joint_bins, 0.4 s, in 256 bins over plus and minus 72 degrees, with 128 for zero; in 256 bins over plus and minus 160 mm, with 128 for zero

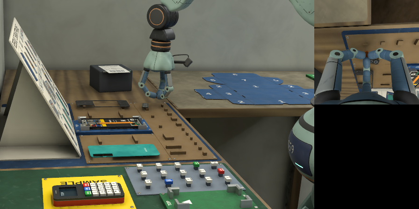R joints 32 33 102 7 38 -102, 413 -273 30, 1 -1 -100, 44 90 0, 6, tips 0 -12 133, 10 6 133, -8 5 133. Torso joints 274. Base. Camera 622 1274 435, -13 -96 -26, -99 12 6

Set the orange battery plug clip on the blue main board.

109 133 115 123 135 209 5 128 128 128 128 128 128 128 128 128 128 128 128 128
